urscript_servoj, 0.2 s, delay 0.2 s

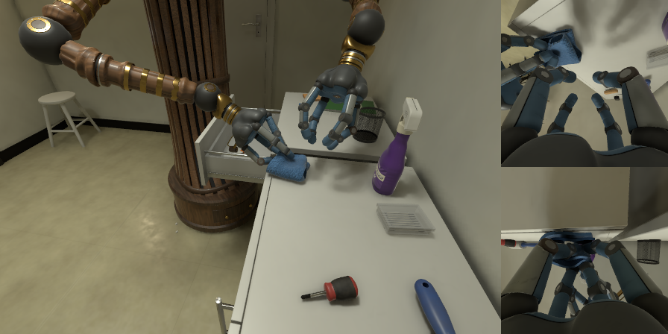R joints 56 65 -119 107 -10 -30 33, 760 -93 845, 76 47 -46, -10 77 63, 1, tips 0 -22 177, 17 -5 178, -2 -2 178, -13 -3 182. L joints 25 80 -100 74 101 -42 -74, 843 -66 925, 20 -59 -78, 48 76 -45, 50, tips 0 35 179, 35 0 179, 0 -35 179, -35 0 179. Torso joints 353. Camera 1188 -504 1223, -67 45 -59, 56 83 -1
servoj([0.9793, 1.1387, -2.0791, 1.8589, -0.1773, -0.5165, 0.5756]) # right
rq_move(254) # right
set_thumb([0.000, -0.022, 0.177]) # right
set_index([0.017, -0.005, 0.178]) # right
set_middle([-0.002, -0.002, 0.178]) # right
set_ring([-0.013, -0.003, 0.182]) # right
servoj([0.4297, 1.3935, -1.7464, 1.2918, 1.7617, -0.7390, -1.2871]) # left
rq_move(189) # left
set_thumb([0.000, 0.035, 0.179]) # left
set_index([0.035, 0.000, 0.179]) # left
set_middle([0.000, -0.035, 0.179]) # left
set_ring([-0.035, 0.000, 0.179]) # left
set_torso([0.353])

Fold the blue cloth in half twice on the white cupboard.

servoj([1.0087, 1.0746, -2.0565, 1.8674, -0.2468, -0.5367, 0.5714]) # right
rq_move(255) # right
set_thumb([0.000, 0.006, 0.160]) # right
set_index([-0.024, 0.000, 0.145]) # right
set_middle([0.000, -0.045, 0.141]) # right
set_ring([0.037, 0.000, 0.139]) # right
servoj([0.4299, 1.3931, -1.7466, 1.2915, 1.7607, -0.7382, -1.2868]) # left
set_index([0.035, 0.001, 0.179]) # left
